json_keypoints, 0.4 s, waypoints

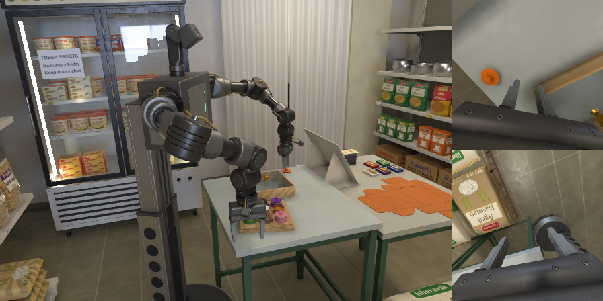R 400 -381 177, 0 0 -100, -93 -37 0, 80. L 449 509 85, 0 0 -100, -26 -96 0, 32. Camera 595 -1304 786, -25 92 -31, 97 25 -5
{"right": {"points": [400.4, -381.4, 296.8, 447.1, -362.6, 176.8, 353.8, -399.6, 176.7]}, "left": {"points": [448.5, 509.2, 205.1, 441.7, 483.6, 85.2, 455.5, 534.1, 85.0]}}

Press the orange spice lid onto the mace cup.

{"right": {"points": [400.6, -381.4, 296.7, 447.2, -362.8, 176.7, 353.9, -399.5, 176.6]}, "left": {"points": [443.1, 616.1, 178.5, 436.6, 590.8, 58.5, 450.4, 641.2, 58.5]}}
